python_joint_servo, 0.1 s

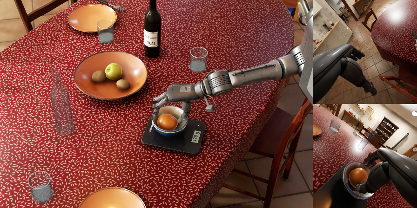R joints -22 27 112 -7 -40 41, 428 -499 101, 29 -11 -95, 88 -36 31, 76, tips 18 7 148, 28 101 149, 8 100 149, -12 50 67, -26 49 61. L joints 31 12 94 8 -86 9, 729 265 263, 0 0 -100, -100 0 0, 114, tips 18 13 147, 25 -124 148, 5 -124 149, -15 -125 145, -33 -123 122. Torso joints 921. Camera 813 798 1482, -18 -69 -70, -97 24 1
right.servo_j([-0.392, 0.466, 1.952, -0.118, -0.707, 0.723])
right.gripper.move(0.076)
right.move_thumb(0.018, 0.007, 0.148)
right.move_index(0.028, 0.101, 0.149)
right.move_middle(0.008, 0.100, 0.149)
right.move_ring(-0.012, 0.050, 0.067)
right.move_little(-0.026, 0.049, 0.061)
left.servo_j([0.534, 0.207, 1.640, 0.146, -1.509, 0.162])
left.gripper.move(0.114)
left.move_thumb(0.018, 0.013, 0.147)
left.move_index(0.025, -0.124, 0.148)
left.move_middle(0.005, -0.124, 0.149)
left.move_ring(-0.015, -0.125, 0.145)
left.move_little(-0.033, -0.123, 0.122)
torso.move(0.921)

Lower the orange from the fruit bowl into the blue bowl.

right.servo_j([-0.404, 0.544, 2.109, -0.039, -0.885, 0.732])
right.gripper.move(0.081)
right.move_thumb(0.018, 0.006, 0.148)
right.move_index(0.028, 0.104, 0.149)
right.move_middle(0.008, 0.104, 0.149)
right.move_ring(-0.012, 0.048, 0.075)
right.move_little(-0.025, 0.047, 0.068)
